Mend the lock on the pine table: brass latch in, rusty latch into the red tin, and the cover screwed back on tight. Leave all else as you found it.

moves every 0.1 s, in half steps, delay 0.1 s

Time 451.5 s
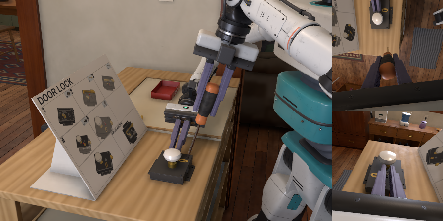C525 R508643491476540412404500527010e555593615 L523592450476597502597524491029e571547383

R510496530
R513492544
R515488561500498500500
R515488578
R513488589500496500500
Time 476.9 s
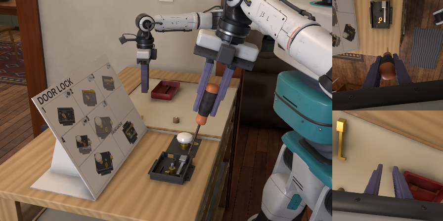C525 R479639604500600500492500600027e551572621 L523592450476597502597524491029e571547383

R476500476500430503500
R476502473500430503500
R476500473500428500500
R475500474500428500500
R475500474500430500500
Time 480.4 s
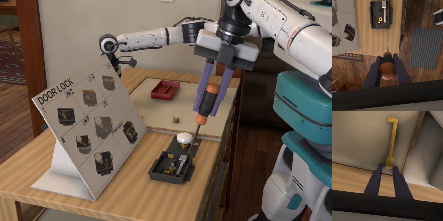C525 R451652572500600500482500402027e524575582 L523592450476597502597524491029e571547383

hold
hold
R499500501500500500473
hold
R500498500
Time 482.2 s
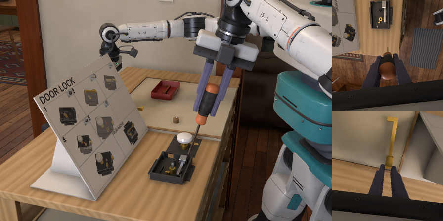C525 R453639571499600500479500402016e526570590 L523592450476597502597524491029e571547383

R569478445500532500500
R584494434499542499500
R586500422497550497500
R585500415499556496500
R581500411500562497500
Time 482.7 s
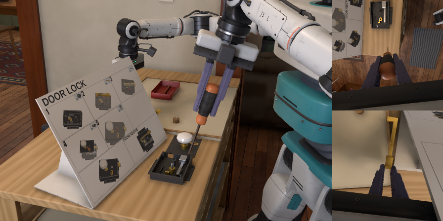C525 R473635554498600499444499417016e533573601 L523592450476597502597524491029e571547383

R578502405500564497500
R572502405499568499500
R569502405499570499500
R567500408499570499500
R562500410499570499500
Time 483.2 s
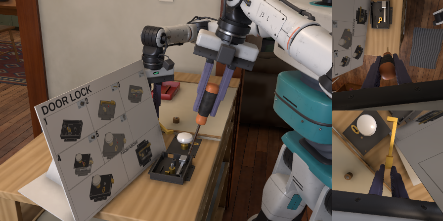C525 R494636528499600500406499467016e529578592 L523592450476597502597524491029e571547383

R557506415500566497500
R548514424501560499500
R534526441500546500500
R520534460499532499500
R506534480499518499500
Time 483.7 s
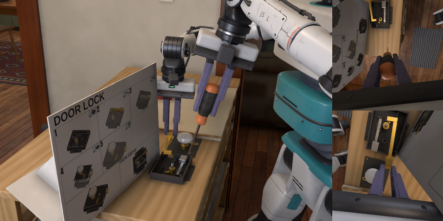C525 R507640508500600500402499521016e526585579 L523592450476597502597524491029e571547383

R499528493
R500516500
hold
hold
hold
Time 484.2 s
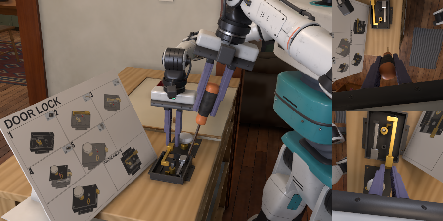C525 R507645507500600500403500526016e527587579 L523592450476597502597524491029e571547383

hold
R497502500500502500500
R496504499
R497508497499502501500
R499510499
R500510500
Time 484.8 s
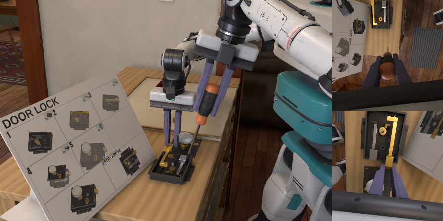C525 R506646506499600500404499527016e527587578 L523592450476597502597524491029e571547383

R500508500
R500506500
hold
hold
hold
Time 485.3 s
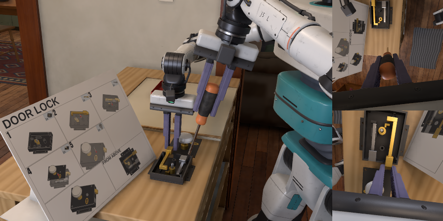C525 R506648506499600500404499527016e527588578 L523592450476597502597524491029e571547383

hold
R501500501
R501502501
R501504501
R500506500
R500508500
R501510499
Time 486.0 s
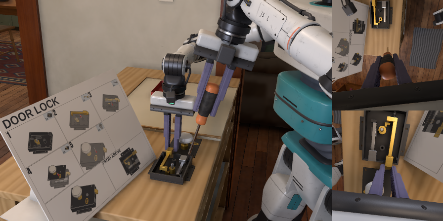C525 R506649507499600500404499527016e528588579 L523592450476597502597524491029e571547383

R501514499
R500500500
hold
hold
hold
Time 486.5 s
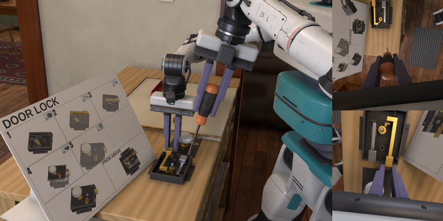C525 R506649507499600500404499527016e528588579 L523592450476597502597524491029e571547383

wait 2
R501500499
hold
R501502499
hold
R501502499
R500504500
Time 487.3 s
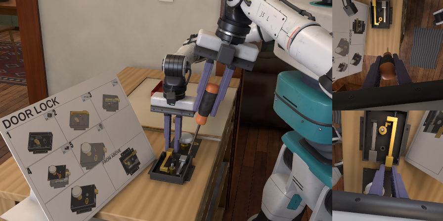C525 R507650507499600500404499527016e528589579 L523592450476597502597524491029e571547383

R500506500
R500508500
R500508500
R500508500
R500510500
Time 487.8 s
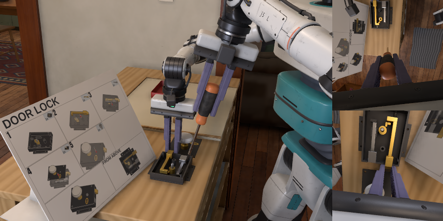C525 R507652506499600500404499527016e528590578 L523592450476597502597524491029e571547383

R500510500
R500508500
hold
hold
R500502500500500500511
hold
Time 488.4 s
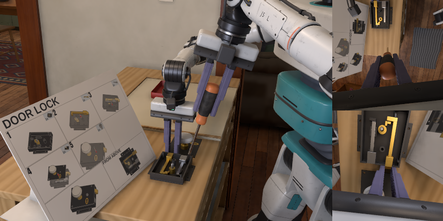C525 R507654507499600500404499527016e528590578 L523592450476597502597524491029e571547383

hold
hold
hold
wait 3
R500490500
R500478500
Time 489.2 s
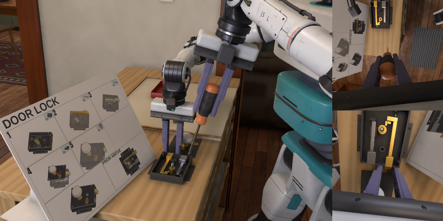C525 R507654507499600500404500527027e528590579 L523592450476597502597524491029e571547383

R500462500
R499450501
R496440504496502499500
R493438507489504497515
R484450513475510497500
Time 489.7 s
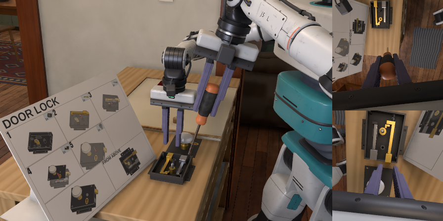C525 R506641507500600497404501528027e527585581 L523592450476597502597524491029e571547383

R476462518465516496500
R469472523455518494500
R462476524446520494500
R459480524443524494500
R456480521445524496500
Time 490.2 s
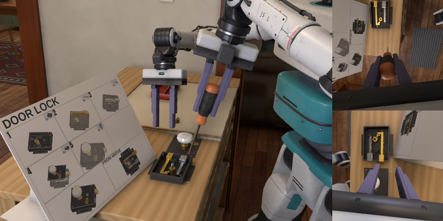C525 R498631513500590457410519540042e540587605 L523592450476597502597524491029e571547383

R453478515445524496500
R453480510445522496500
R455482508449520497500
R460484508458518497500
R472490506469514497500
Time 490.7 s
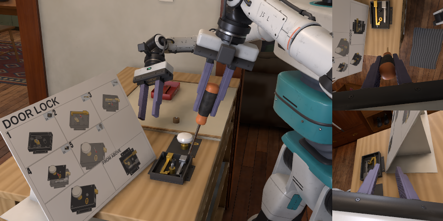C525 R485626516491559420420544541042e553593614 L523592450476597502597524491029e571547383

R483494503482508499500
R492496500492504500500
hold
hold
R501504496
